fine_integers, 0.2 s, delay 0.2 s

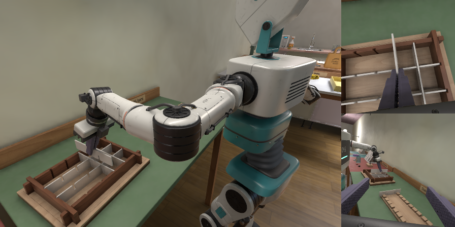R 325 -237 325, 23 97 -7, 97 -23 3, 128. L 347 615 106, 38 15 -91, 37 -93 0, 3. Base. Camera -266 721 538, 70 -56 -44, -61 -79 2
32477,-23674,32474,-14247,-11611,-13622,12800,34673,61512,10596,-29409,-5703,-6356,279,0,0,0

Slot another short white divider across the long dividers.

32476,-23670,32485,-14250,-11614,-13622,12800,31812,66487,10013,-29373,-5815,-6362,0,-1,2,2
